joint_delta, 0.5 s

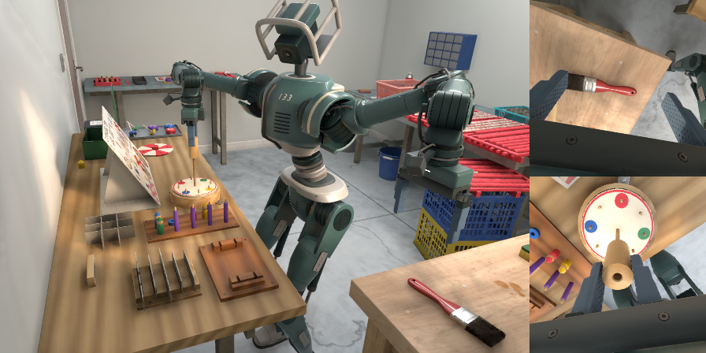R joints 102 44 -86 122 -76 95 -68, 356 -140 215, 0 0 -100, -53 -85 0, 31. L joints 40 125 -48 81 -64 92 147, 197 670 285, 0 0 -100, 0 -100 0, 110. Torso joints 414. Base. Camera 776 1058 642, -47 -79 -40, -87 50 3

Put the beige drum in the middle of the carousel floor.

R461504476516449471505469 B500500500
